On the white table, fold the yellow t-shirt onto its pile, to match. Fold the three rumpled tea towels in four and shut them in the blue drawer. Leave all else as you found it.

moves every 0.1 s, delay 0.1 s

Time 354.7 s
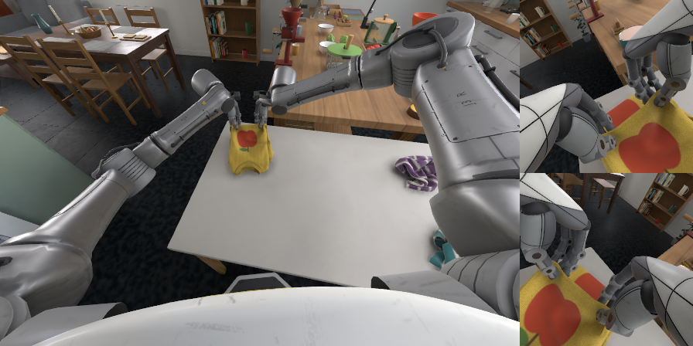C553 R498625408486597481470514594003t517543633i524561635m506562635r488557632e574535338 L473625406517597484489486402002t518456632i524439635m506437634r489441632e412593317

R499510511499500500500t501517493 L498510511499500500500t501485494
R499509510499500500500t501517493 L498509510499500500500t501485494
R499508509t501517493 L498507508t501485494
R499506506t501517493 L499505506t501485494
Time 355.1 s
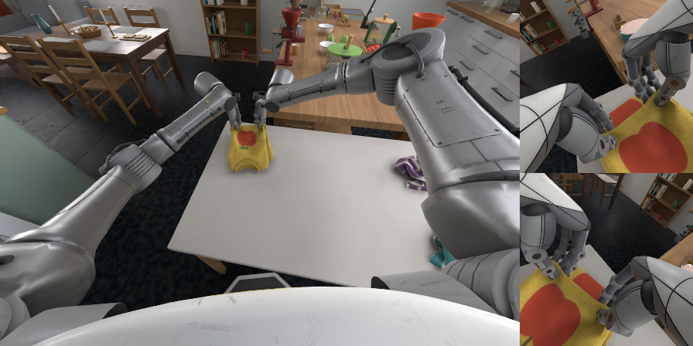C553 R497630414486597478470517594003t517543633i524561635m506562635r488557632e568542340 L472630412517597482489483402002t518456632i524439635m506437634r489441632e417591319

R500503503500501500500t501517493 L499503504500500500500t501485494
Rt501517493 Lt501485494
R500499499500500500500t501517493 Lt501485494
Rt501517493 Lt501485494
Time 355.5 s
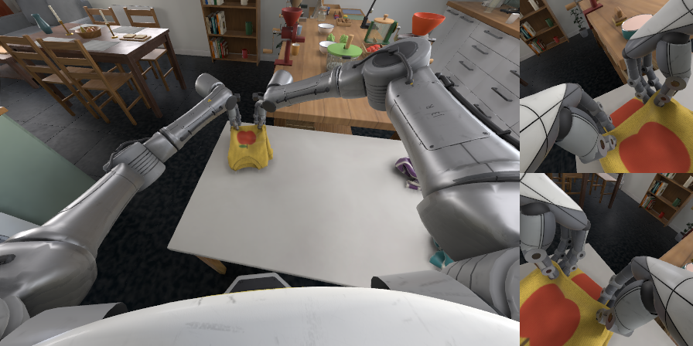C553 R497632416486597478470517594003t517543633i524561635m506562635r488557632e567544340 L472632413518597481489483402002t518456632i524439635m506437634r489441632e418591319

Rt501517493 Lt501485494
Rt501517493 Lt501485494
Rt501517493 L500499499t501485494
R500500500t501517493 L500501500t501485494
R499502502t501517493 L499502503499500500500t501485494
R499504505499500499500t501517493 L499504506t501485494
